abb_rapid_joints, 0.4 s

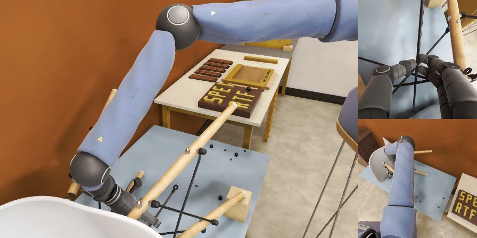R joints 91 3 -135 66 -71 40 16, 743 -67 139, -49 -14 -86, -61 76 23, 1, tips 0 -13 176, 15 11 178, -15 11 178. Torso joints 748. Base. Camera 681 533 889, -5 -86 -51, -100 6 0
MoveAbsJ [91.0,3.0,-135.3,66.4,-70.6,40.4,16.1], vmax, fine, tool0;
g_MoveTo 0.8;
Set_thumb [0.0,-12.7,176.0];
Set_index [15.2,10.7,177.7];
Set_middle [-15.2,10.6,177.8];
Set_torso [747.9];
Set_base [0.0,0.0,0.0];

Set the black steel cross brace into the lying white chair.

MoveAbsJ [92.5,0.3,-139.1,66.8,-71.1,41.0,7.2], vmax, fine, tool0;
g_MoveTo 0.0;
Set_thumb [0.0,4.8,167.3];
Set_index [15.2,-4.3,171.7];
Set_middle [-15.2,-2.8,172.0];
